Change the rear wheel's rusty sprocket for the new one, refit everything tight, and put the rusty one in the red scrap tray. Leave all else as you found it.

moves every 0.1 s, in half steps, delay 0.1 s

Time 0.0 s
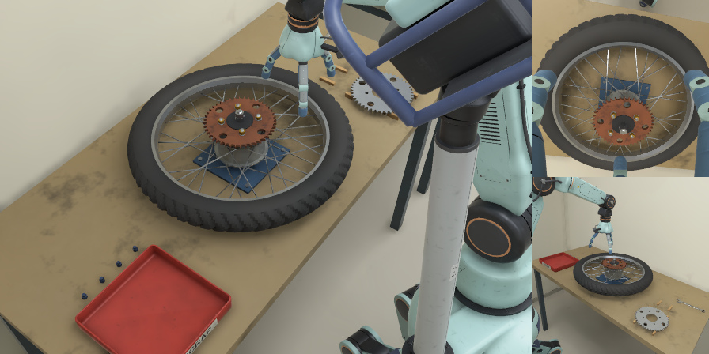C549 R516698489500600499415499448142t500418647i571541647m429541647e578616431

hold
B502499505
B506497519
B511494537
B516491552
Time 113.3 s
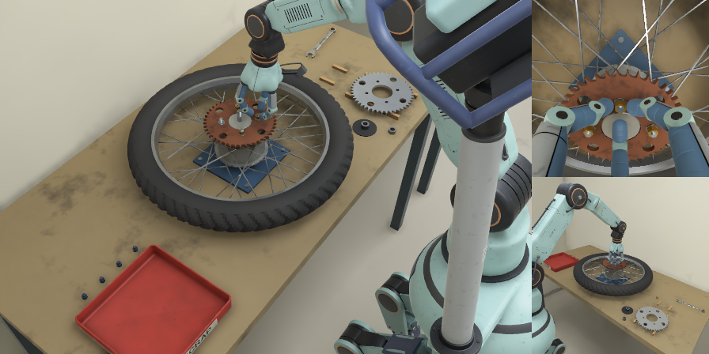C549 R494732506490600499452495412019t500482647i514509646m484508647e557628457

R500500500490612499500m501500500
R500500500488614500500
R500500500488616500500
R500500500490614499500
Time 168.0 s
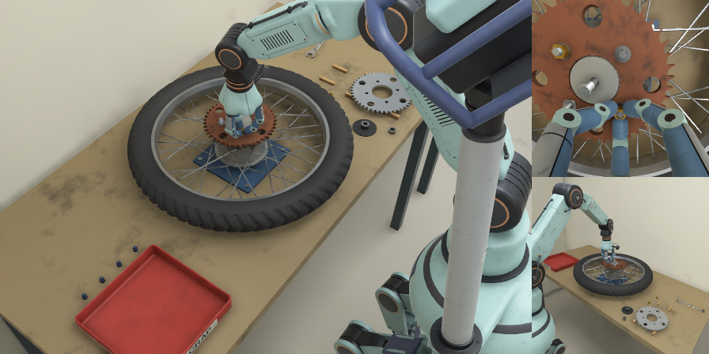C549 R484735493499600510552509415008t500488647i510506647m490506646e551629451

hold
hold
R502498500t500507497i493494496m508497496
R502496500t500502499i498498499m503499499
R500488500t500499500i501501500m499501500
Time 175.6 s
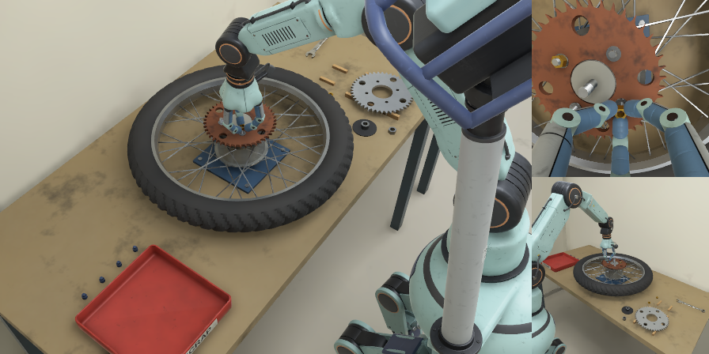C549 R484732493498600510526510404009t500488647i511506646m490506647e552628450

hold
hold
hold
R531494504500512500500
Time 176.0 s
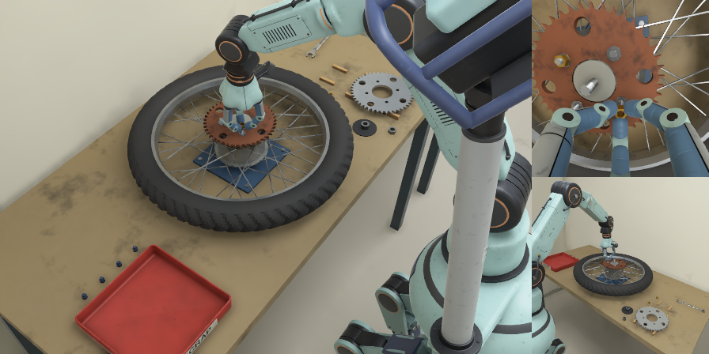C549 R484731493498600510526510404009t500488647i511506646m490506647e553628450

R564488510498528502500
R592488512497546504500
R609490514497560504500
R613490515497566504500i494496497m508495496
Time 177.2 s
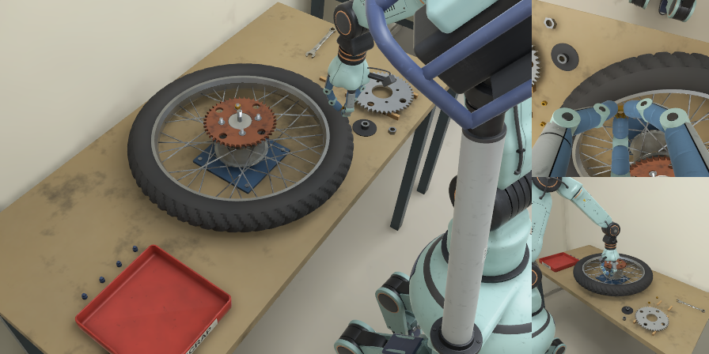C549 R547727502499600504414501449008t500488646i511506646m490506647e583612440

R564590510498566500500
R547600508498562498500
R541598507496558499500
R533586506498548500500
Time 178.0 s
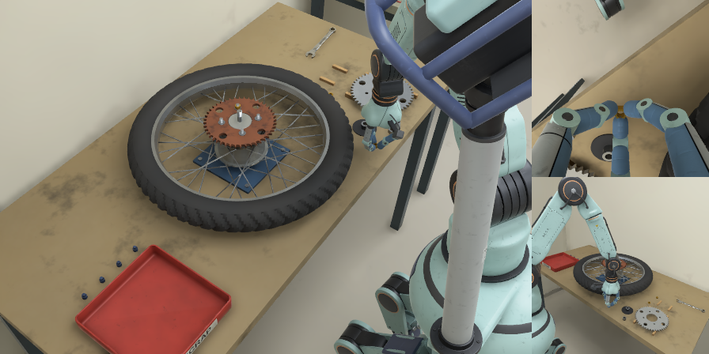C549 R568762505500600500403500525008t500488646i511506646m490506647e577623464

R502528500t500505497i494497497m506495496
R500514500
Rt500506497m507495496
Rt500507497i493496496m508494496
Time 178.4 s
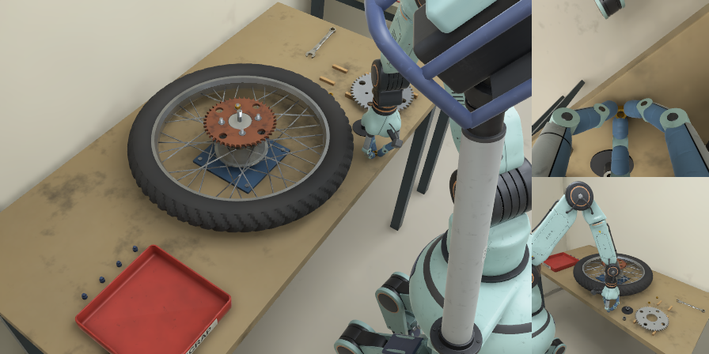C549 R568768506500600500403500526009t500488646i511507646m490506646e576627469

Ri492495496m509494496
Rt500506498i493496497m507495497
Rt500502499i498499499m502498499
Rt500499500i501501500m499501500
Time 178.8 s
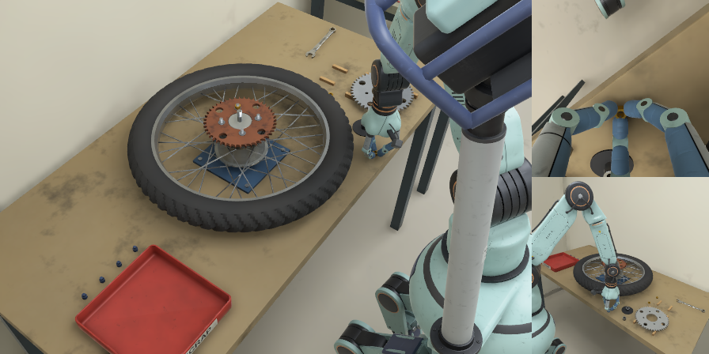C549 R568768506500600500403500526008t500488646i511506646m490506646e576627469

Rt500496500i503502500m497502500
Rt500496500i503502500m496502500
hold
Rt500497501i503502501
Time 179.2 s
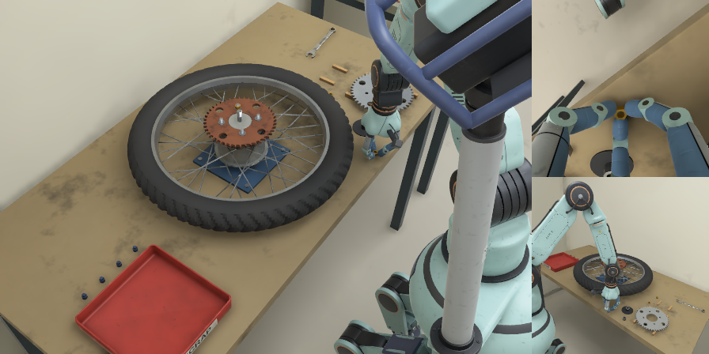C549 R568768506500600500403500526012t500486645i513507645m489506646e576627469

Rt500496501m497502501
R500498498i503502501
R498476498t500496502i504502502m497502502
R496448501500498500500t500498501i502501501m497501501
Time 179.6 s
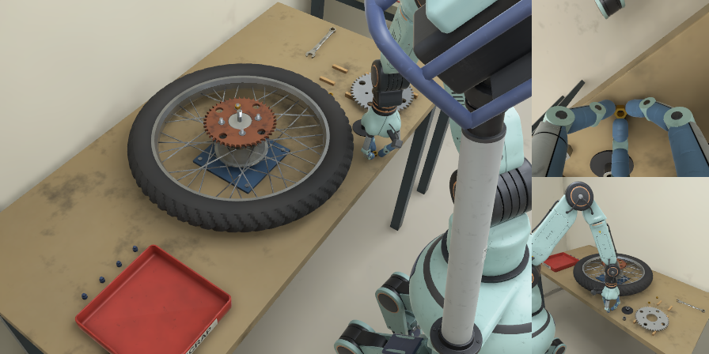C549 R568768506500600500403500526016t500484646i514508646m487508646e576627469

R492424501i500500501m499501500
R486408502500496500500t500501500i499500500
R482398502500494500500
R480394503
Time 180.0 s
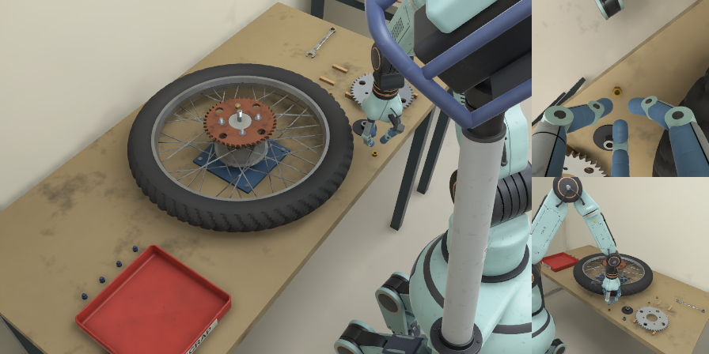C549 R567752506500600500403500524020t500482647i516509647m485509646e579619457

R480394501
R474400503498508498500t500499500
R450424506498538498500
R423452512498568500500
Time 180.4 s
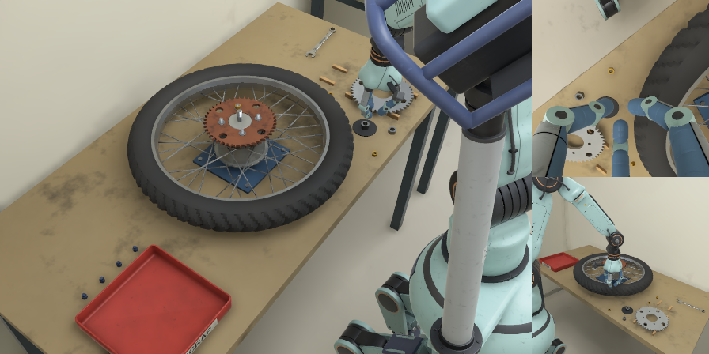C549 R562729506500600500403500525019t500483647i515509647m485509646e584612442

R405480514496586501500
R399500513496594499500
R395508514498598498500
R393508514498602498500
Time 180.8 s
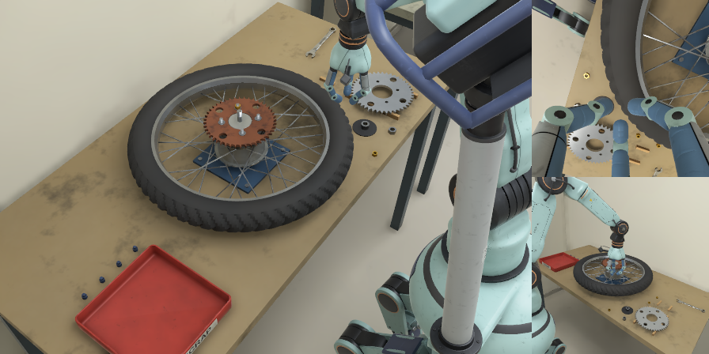C549 R543723509501600498434502575020t500482647i515509647m485509646e579615446

R395508514498604498500
R395510514500604498500
R393510514500606498500
R397508514500606498500
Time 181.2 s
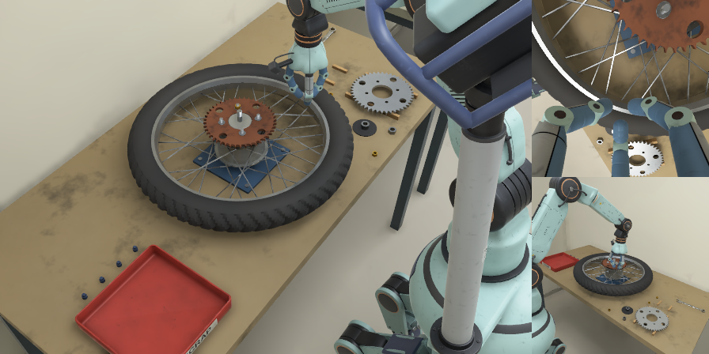C549 R519725511502600495506505600020t500482647i515509647m485509646e568622455

R401508513499606496500
R407508512497608494500
R415508511497612494500
R427508512499606494500
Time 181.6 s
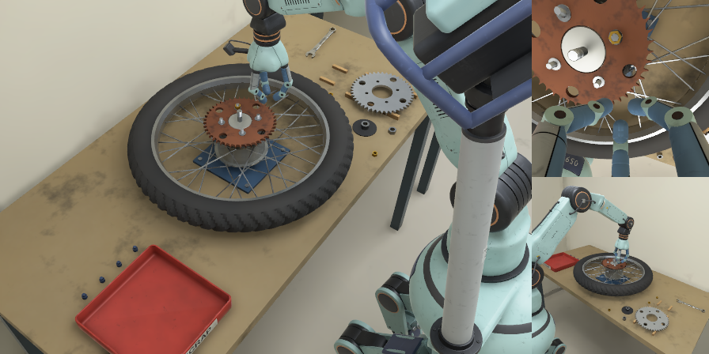C549 R497726514502600492577503564020t500482647i515509647m485509646e555633462

R441508508501580494500
R450510506501552496500
R466514504500524500500
R482518502
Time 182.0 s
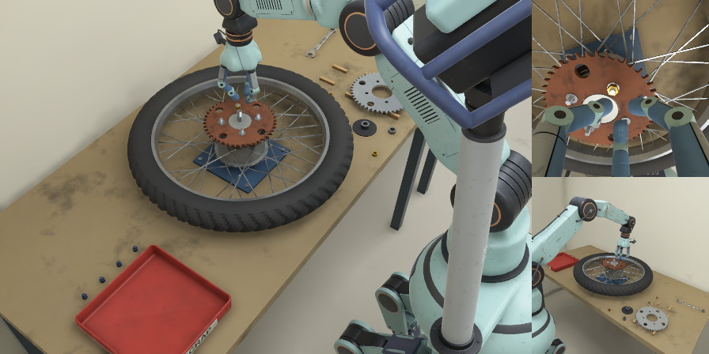C549 R483728515502600491600499508020t500482647i515509647m485509646e546643467

R494512501
hold
R500500500
hold
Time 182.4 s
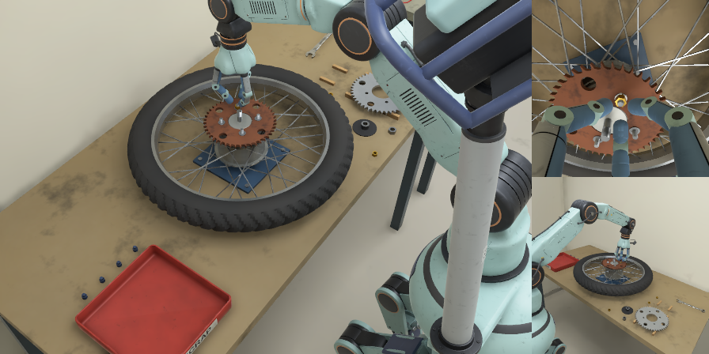C549 R481730516501600491600499505020t500482647i515509647m485509646e544646468

R500502500t500501500
R500514500
R500526502
R498526502
R500520500
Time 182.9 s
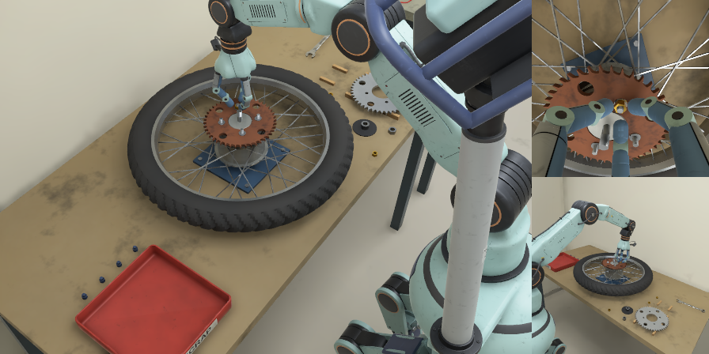C549 R481734516501600491600499505019t500483647i515509647m485509646e544647468

hold
R500506500
Ri501500501
Ri501500501
Rt500505500i497498501m504497500
hold
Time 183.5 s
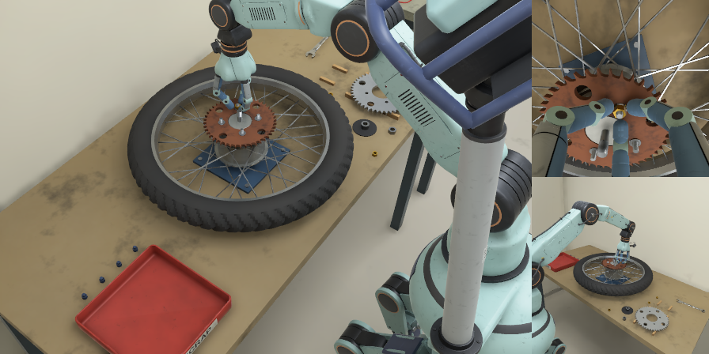C549 R481735516501600491600499505018t500483647i514509646m485509646e543647468

Rt500505500
Rt500500499i496498500m504498500
Rt500499500i496497500m500500499
Rt500504498i497498498m504498498
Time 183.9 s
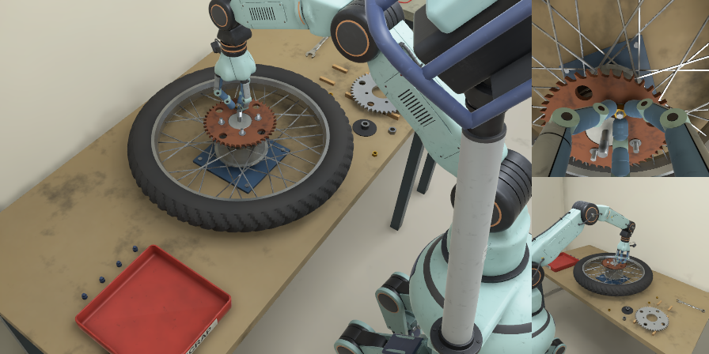C549 R481735516501600491600499505011t500486647i511507646m488507647e543647468

Rt500509497i493496496m509495495
Rt500513494i489494493m514492492
R500504498500492500500i488493493
R500504498498454502500
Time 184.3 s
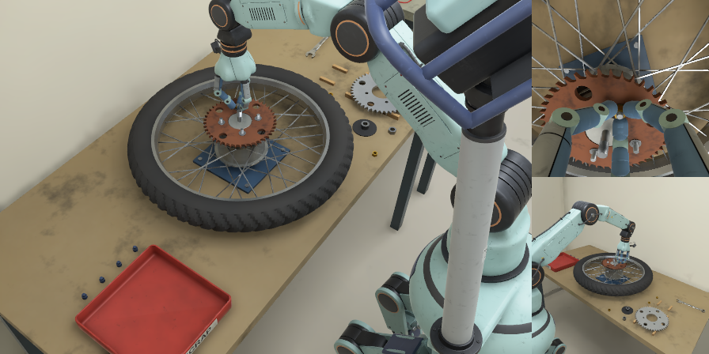C549 R481735516501600491600499505009t500488646i510506646m489506646e543647468

R500504498499414506500t500510495i489492493
R500504498497396508500
R502504498497392508500
R502504500497392508500
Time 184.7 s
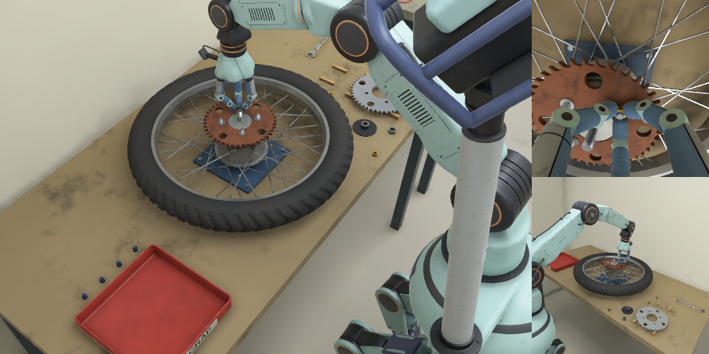C549 R481736516501600491583504555008t500488646i510506646m489506646e543648468

R500502498497390510500
R500502498497392510500
R502502500497390508500
R502502500499392508500
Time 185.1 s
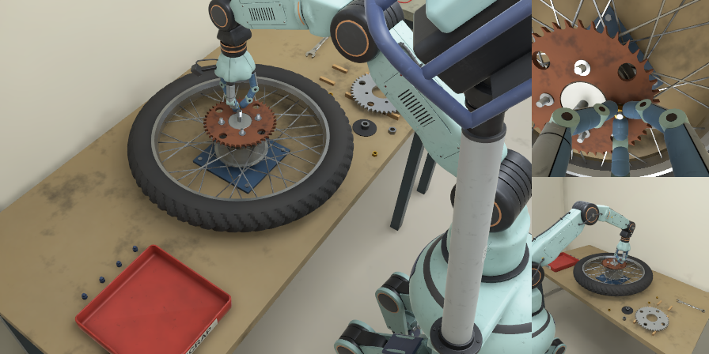C549 R481736516501600491517509598008t500488646i510506645m490506646e543647468

R500502500499392508500
R500502500497392508500
R500502500497392508500
R502502500497392510500
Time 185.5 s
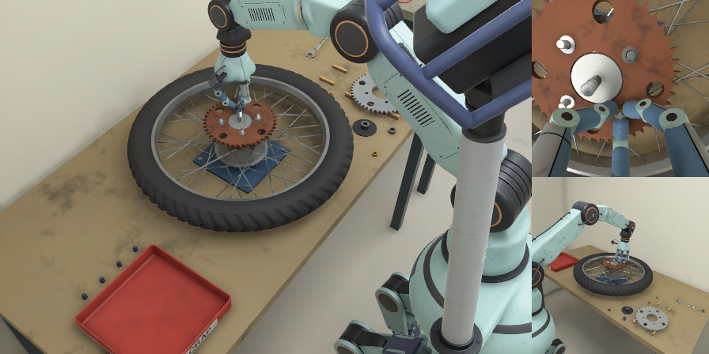C549 R481736516502600491439508579008t500488646i510506646m490506645e543648468

R502502500497392510500m511492494
R500502500499392508500
R500502500499392508500
R500502500497392508500
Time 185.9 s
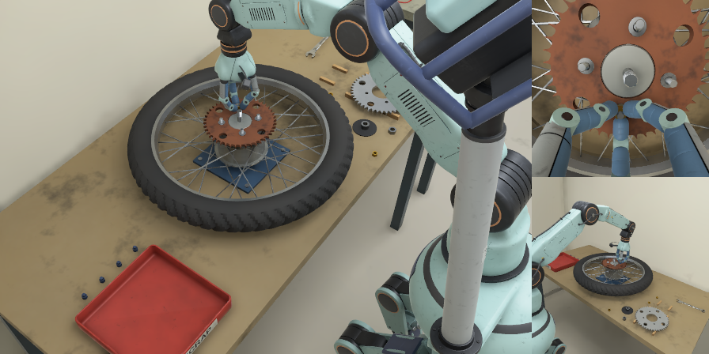C549 R481736516501600491401502510008t500488646i510506646m490506645e543648468

R500502500497394508500
R500504500499392510500
R500504500499392510500
R500504500497392508500
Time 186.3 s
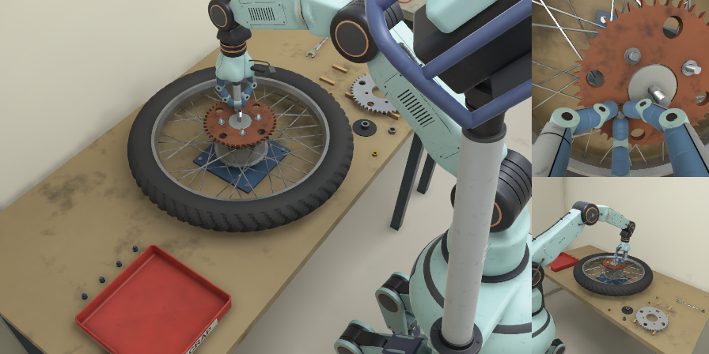C549 R481735516501600491424495435008t500488646i510506646m490506646e543647468

R500504500497394508500
R500504500499394508500
R500504500499394508500
R500504500497392508500
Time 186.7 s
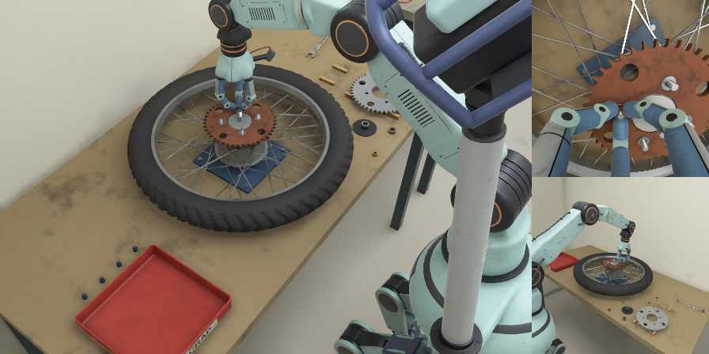C549 R481735516502600491496491400008t500488646i510506646m489506646e543648468

R500504500497400508500
R500504500499438506500
hold
hold
